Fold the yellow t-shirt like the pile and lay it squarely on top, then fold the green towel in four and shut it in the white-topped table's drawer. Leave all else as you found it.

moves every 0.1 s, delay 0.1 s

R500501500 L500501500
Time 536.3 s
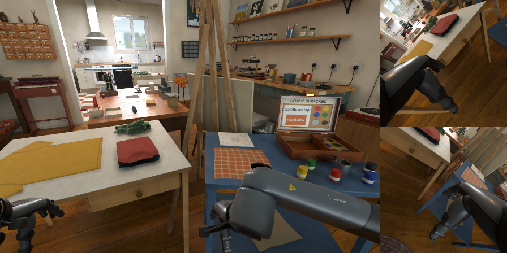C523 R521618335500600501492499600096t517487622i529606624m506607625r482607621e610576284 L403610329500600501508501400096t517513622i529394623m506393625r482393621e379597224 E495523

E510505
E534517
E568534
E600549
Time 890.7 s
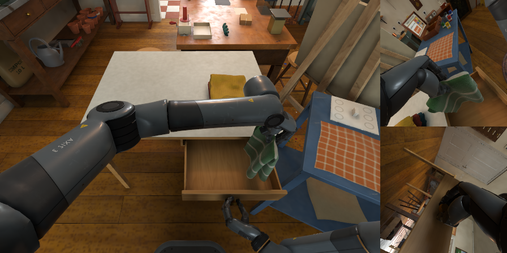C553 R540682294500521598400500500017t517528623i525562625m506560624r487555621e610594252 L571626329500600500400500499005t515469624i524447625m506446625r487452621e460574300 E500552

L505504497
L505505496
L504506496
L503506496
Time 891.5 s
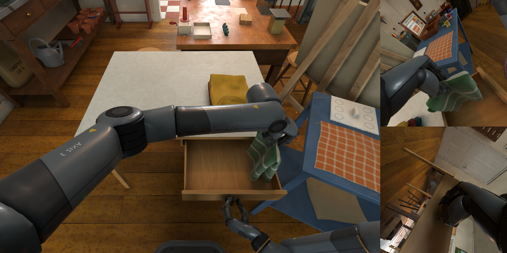C553 R540682294500521598400500500017t517528623i525562625m506560624r487556621e610594252 L573632330503600500400503499005t515469624i524447625m506446625r487452621e462577298 E500552

L478506497500500496500e480507502
L475507497501500495500
L473508496500500495500
L474508497500500496500
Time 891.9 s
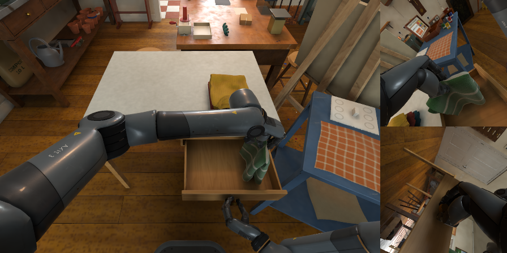C553 R540682294500521598400500500017t517528623i525562625m506560624r487556621e610594252 L565634329509600500400509500005t515469624i524447625m506446625r487452621e453579299 E500552

L476509497500500496500
L477511496500500496500
L477512497500500497500
L477512497500500497500
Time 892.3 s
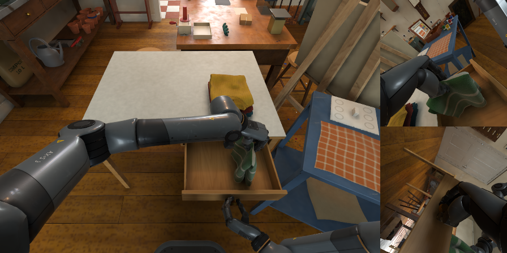C553 R540682294500521598400500500017t517528623i525562625m506560624r487555621e610594252 L554639330516599500401516499005t515468624i524447625m506446626r487452621e439586296 E500552

L477513497500501497500
L477515497501500497500
L477515496500500497500
L478515496500500497500
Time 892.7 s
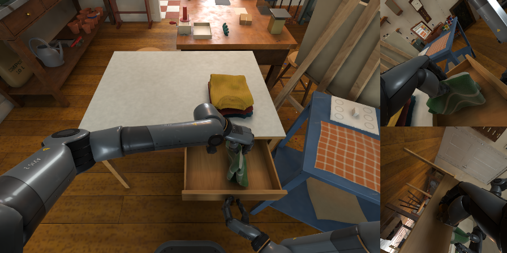C553 R540682294500521598400500500017t517528623i525562625m506560624r487555621e610594252 L544646329521598500402521500005t516468624i524447625m506446626r487452621e430589292 E500552

L480514497500500497500
L482513497500500498500
L485511497500500498500
L488509496
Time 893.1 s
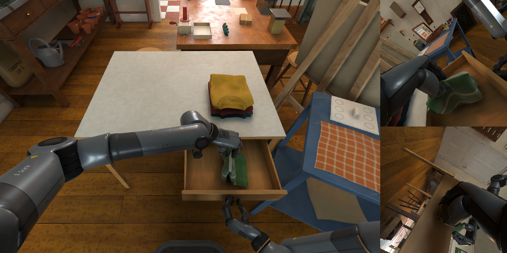C553 R540682294500521598400500500017t517528623i525562625m506560624r487555621e610594252 L538651330524597500403524500005t516468624i524447625m506446626r487452621e425591289 E500552

L491507497501500499500
L494504496
L495502497
L497501497500500500500
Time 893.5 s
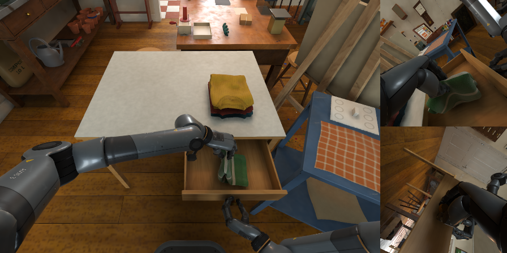C553 R540682294500521598400500500017t517528623i525562625m506560624r487555621e610594252 L534654329526597500403526500005t516468624i524447625m506446626r487452621e421593287 E500552

hold
hold
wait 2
L498500496
L496501496500500499500
